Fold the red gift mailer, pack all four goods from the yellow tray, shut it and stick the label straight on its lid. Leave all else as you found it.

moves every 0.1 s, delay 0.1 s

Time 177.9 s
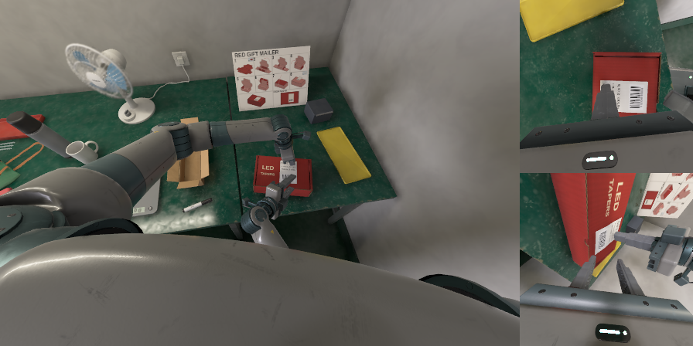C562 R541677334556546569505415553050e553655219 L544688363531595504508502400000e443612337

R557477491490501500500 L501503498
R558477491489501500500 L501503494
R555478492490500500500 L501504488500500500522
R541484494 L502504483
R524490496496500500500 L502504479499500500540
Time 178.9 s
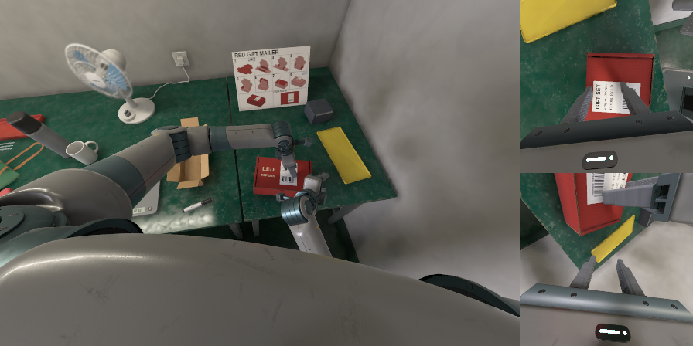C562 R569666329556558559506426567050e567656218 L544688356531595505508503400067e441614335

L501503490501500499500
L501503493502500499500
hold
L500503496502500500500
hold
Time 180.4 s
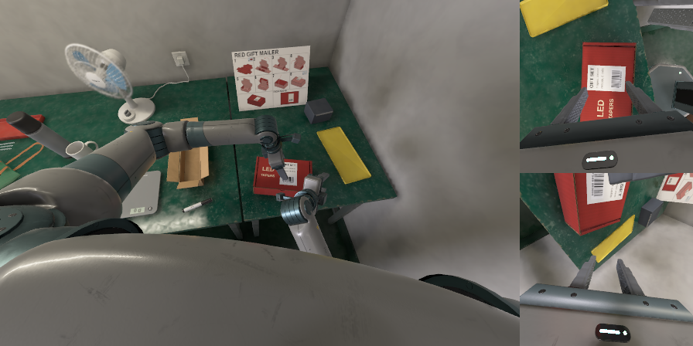C562 R569666330556558559506426567050e566656218 L529675350531595505508503400091e424609335

L438480488
L438481488
L438481488
L442482488
L458486491
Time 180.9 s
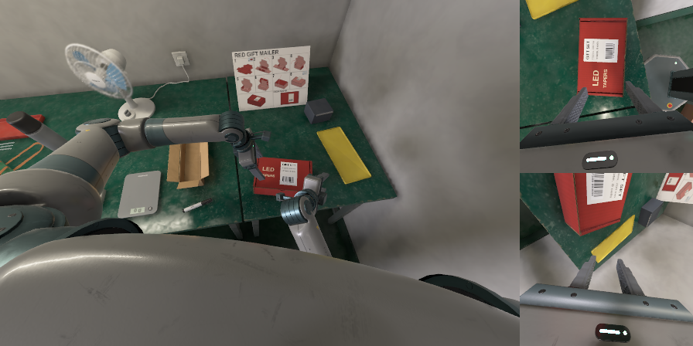C562 R569666330556558559506426567050e567656218 L505667346532595505508503400091e400602330

L476492494
hold
hold
hold
hold
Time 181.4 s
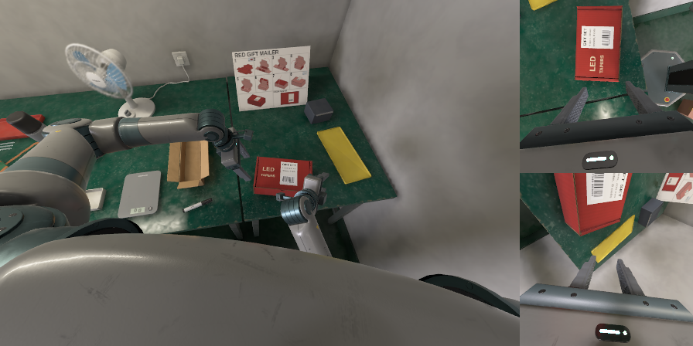C562 R569666330556558559506426567050e567656218 L494664344531595504508502400091e390598326

hold
hold
L501499499
L502499499
hold
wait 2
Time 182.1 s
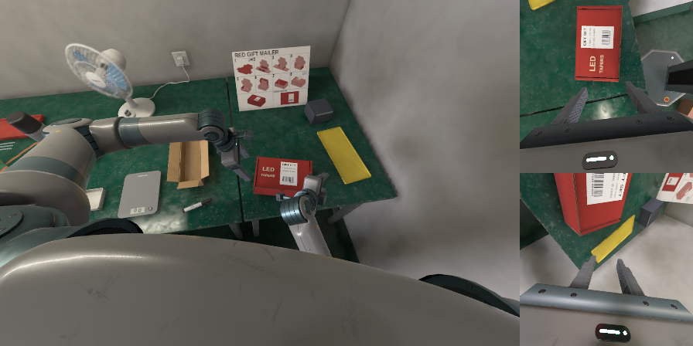C562 R569666330556558559506426567050e567656218 L494664344531595504508502400091e390598326

hold
hold
hold
hold
hold
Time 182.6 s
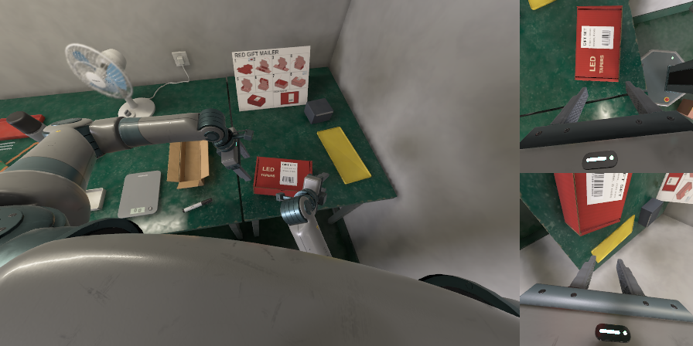C562 R569666330556558559506426567050e567656218 L494664344531595504508502400091e390598326

hold
hold
hold
hold
hold
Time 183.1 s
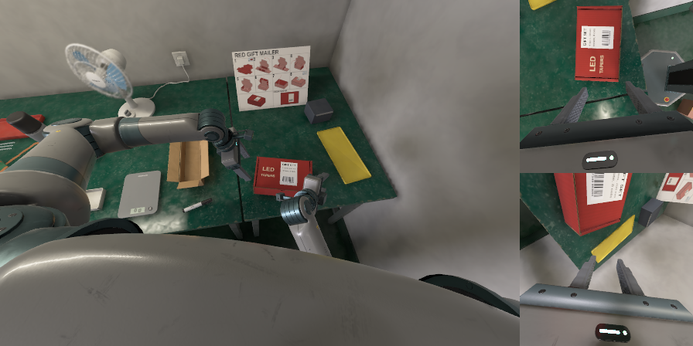C562 R569666330556558559506426567050e567656218 L494664344531595504508502400091e390598326

done
